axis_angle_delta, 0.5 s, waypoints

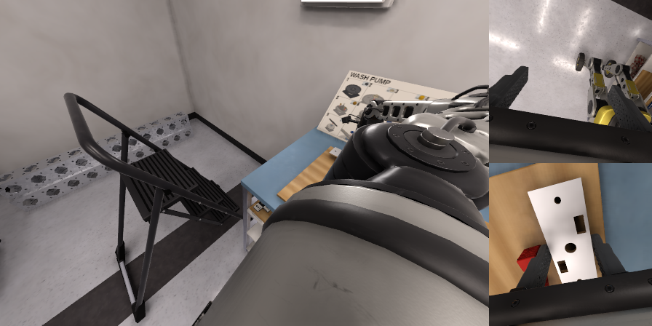R 69 -729 39, 0 0 -100, -14 -99 0, 56. L 288 364 387, 0 0 -100, 0 -100 0, 110. Base. Head -51 45. Camera 92 -64 499, 45 -55 -70, -77 -63 0

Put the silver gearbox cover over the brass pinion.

right position: -0.1 0.1 8.3; gripper: 4.6
left position: 0.0 0.0 0.0
base: 0.0 0.0 0.0
